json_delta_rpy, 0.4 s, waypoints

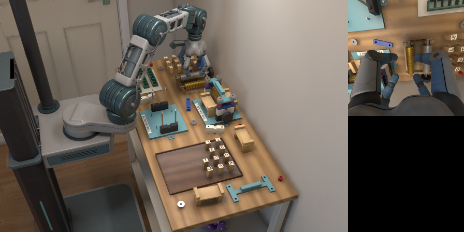R 588 184 131, -1 -2 -100, 77 64 -2, 65, tips 0 -42 157, 41 0 157, 0 42 158, -42 0 157. Base. Camera 73 -1135 1141, 23 70 -68, 95 -31 0

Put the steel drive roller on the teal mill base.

{"arm": {"position": {"x": 25.8, "y": 12.4, "z": -60.0}, "rotation": {"roll": 1.0, "pitch": -0.6, "yaw": 5.3}, "grip": 0.41, "thumb": {"thumb_x": 0.0, "thumb_y": -0.9, "thumb_z": 0.1}, "index": {"index_x": 0.4, "index_y": 0.0, "index_z": 0.1}, "middle": {"middle_x": 0.0, "middle_y": 0.2, "middle_z": 0.4}, "ring": {"ring_x": -0.4, "ring_y": 0.0, "ring_z": 0.1}}}
